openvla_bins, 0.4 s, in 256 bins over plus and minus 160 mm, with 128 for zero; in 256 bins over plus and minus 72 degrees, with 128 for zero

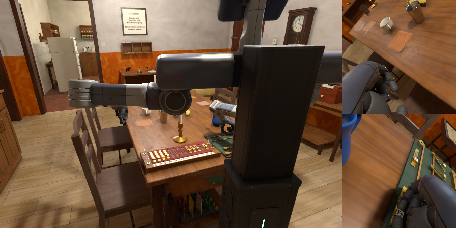R 383 131 1319, 1 93 37, 95 -12 27, 2, tips 18 33 106, 19 57 107, 6 44 74, -10 40 66, -21 39 60. L -266 47 1110, 2 93 36, -8 36 -93, 14, tips 18 -26 107, 17 -67 108, 7 -44 74, -10 -40 66, -21 -39 59. Base. Camera 1375, -1 -93 -36

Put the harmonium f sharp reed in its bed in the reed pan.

128 121 125 128 128 128 0 128 133 127 129 124 126 128 128 125 128 128 125 129 128 126 128 128 128 128 128 128 37 128 128 128 128 128 128 128 128 128 128 128 128 128 128 128 128 128 128
